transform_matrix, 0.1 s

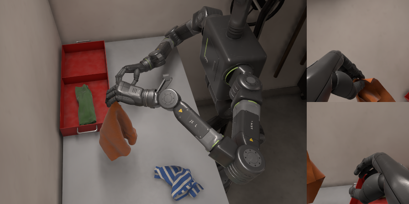R 448 -34 212, 47 78 -41, 84 -26 48, 29, tips 15 25 125, 21 69 125, 4 69 125, -13 69 122, -28 71 109. L 511 194 420, 65 -28 -71, -65 28 -71, 0, tips 15 -35 123, 21 -48 125, 4 -45 124, -13 -47 121, -28 -49 109. Base. Camera 488 869 1234, -12 -61 -79, -98 18 0
right matrix: -0.267 0.840 0.471 0.448 0.569 -0.257 0.781 -0.034 0.777 0.477 -0.410 0.212; gripper: 0.029; thumb: 0.015 0.025 0.125; index: 0.021 0.069 0.125; middle: 0.004 0.069 0.125; ring: -0.013 0.069 0.122; little: -0.028 0.071 0.109
left matrix: -0.399 -0.648 0.649 0.511 -0.917 0.279 -0.285 0.194 0.003 -0.709 -0.705 0.420; gripper: 0.000; thumb: 0.015 -0.035 0.123; index: 0.021 -0.048 0.125; middle: 0.004 -0.045 0.124; ring: -0.013 -0.047 0.121; little: -0.028 -0.049 0.109
base: 0.000 0.000 0.000

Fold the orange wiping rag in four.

right thumb: 0.015 0.025 0.124
left matrix: -0.399 -0.647 0.649 0.511 -0.917 0.280 -0.284 0.194 0.002 -0.709 -0.705 0.420; thumb: 0.020 -0.071 0.105; index: 0.018 -0.025 0.113; middle: 0.005 -0.035 0.118
